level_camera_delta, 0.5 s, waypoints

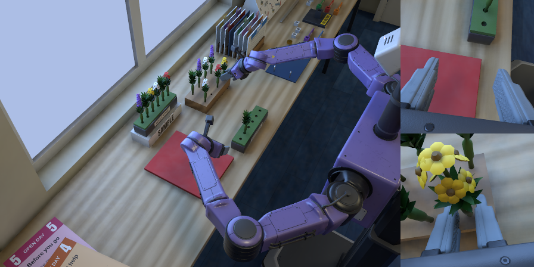R 114 1150 1329, -61 71 36, 51 0 86, 22. L 64 1078 869, 36 72 60, 86 0 -51, 68. Base. Camera 1225, 0 76 65, 100 -1 0

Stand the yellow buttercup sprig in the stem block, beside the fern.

R500500500500500500485 L500500500 B500500500
